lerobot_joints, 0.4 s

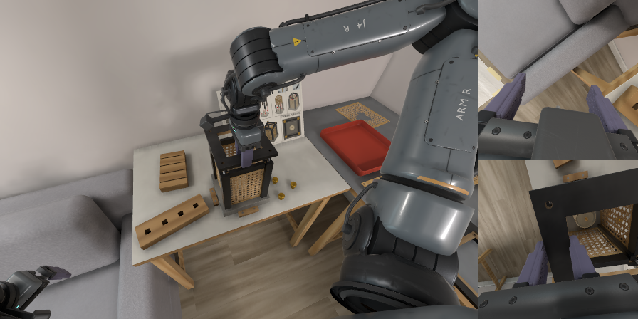R joints 0 133 8 126 -66 38 -89, 348 -395 286, 0 0 -100, 73 -68 0, 34. L joints 39 -11 -6 83 -12 -108 23, 638 95 127, 25 -7 -96, 0 -100 7, 94. Torso joints 411. Base. Head -63 48. Camera 196 -70 682, 30 -59 -75, -89 -46 0
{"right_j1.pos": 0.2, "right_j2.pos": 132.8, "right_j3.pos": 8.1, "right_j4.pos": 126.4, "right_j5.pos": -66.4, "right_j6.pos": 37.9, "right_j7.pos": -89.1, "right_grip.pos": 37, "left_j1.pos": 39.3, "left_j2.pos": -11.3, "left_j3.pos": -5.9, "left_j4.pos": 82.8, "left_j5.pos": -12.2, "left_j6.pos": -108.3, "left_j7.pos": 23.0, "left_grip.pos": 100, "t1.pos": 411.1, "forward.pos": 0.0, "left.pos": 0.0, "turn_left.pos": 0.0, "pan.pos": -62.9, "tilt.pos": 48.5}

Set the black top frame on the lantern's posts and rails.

{"right_j1.pos": 0.5, "right_j2.pos": 132.2, "right_j3.pos": 7.6, "right_j4.pos": 127.1, "right_j5.pos": -66.1, "right_j6.pos": 36.5, "right_j7.pos": -88.8, "right_grip.pos": 0, "left_j1.pos": 39.3, "left_j2.pos": -11.4, "left_j3.pos": -5.9, "left_j4.pos": 82.8, "left_j5.pos": -12.2, "left_j6.pos": -108.3, "left_j7.pos": 23.0, "left_grip.pos": 100, "t1.pos": 411.2, "forward.pos": 0.1, "left.pos": 0.1, "turn_left.pos": 0.0, "pan.pos": -62.9, "tilt.pos": 48.5}
